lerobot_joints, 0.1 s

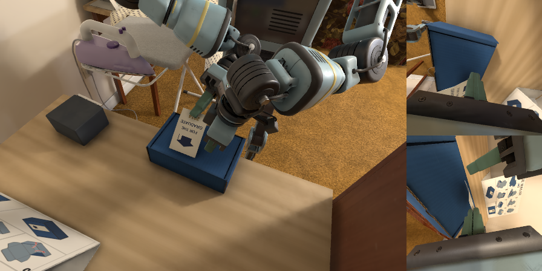R joints 89 12 -119 110 23 -107 34, 451 -94 148, 79 -34 -51, 52 -5 85, 0. L joints 63 1 -51 67 49 -89 133, 526 -27 129, 5 -27 -96, 99 -7 7, 0. Torso joints 507. Base. Camera 838 43 565, -60 -17 -78, -33 94 4
{"right_j1.pos": 89.1, "right_j2.pos": 12.0, "right_j3.pos": -119.1, "right_j4.pos": 110.2, "right_j5.pos": 23.0, "right_j6.pos": -106.6, "right_j7.pos": 33.7, "right_grip.pos": 0, "left_j1.pos": 63.4, "left_j2.pos": 1.3, "left_j3.pos": -51.2, "left_j4.pos": 67.0, "left_j5.pos": 49.2, "left_j6.pos": -89.1, "left_j7.pos": 132.6, "left_grip.pos": 0, "t1.pos": 506.9, "forward.pos": 0.0, "left.pos": 0.0, "turn_left.pos": 0.0}

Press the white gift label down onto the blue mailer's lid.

{"right_j1.pos": 85.6, "right_j2.pos": 10.5, "right_j3.pos": -121.2, "right_j4.pos": 107.9, "right_j5.pos": 20.6, "right_j6.pos": -106.4, "right_j7.pos": 35.7, "right_grip.pos": 0, "left_j1.pos": 63.3, "left_j2.pos": 1.3, "left_j3.pos": -51.2, "left_j4.pos": 66.9, "left_j5.pos": 49.2, "left_j6.pos": -89.0, "left_j7.pos": 132.5, "left_grip.pos": 0, "t1.pos": 507.5, "forward.pos": -0.1, "left.pos": -0.1, "turn_left.pos": 0.0}
